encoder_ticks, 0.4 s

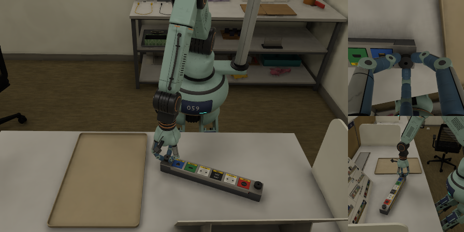R joints 18 30 115 7 26 117, 398 -135 62, 1 0 -100, -77 -64 0, 22, tips 0 -19 146, 16 9 146, -16 10 146. Torso joints 244. Base. Camera 1164 -128 855, -79 2 -62, 1 100 2
2248,2386,3358,2124,2346,3378,22,0,-19,146,16,9,146,-16,10,146,244,0,0,2048

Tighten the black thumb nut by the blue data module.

2248,2386,3359,2123,2346,3380,24,0,-21,146,18,10,146,-18,11,146,244,0,0,2048
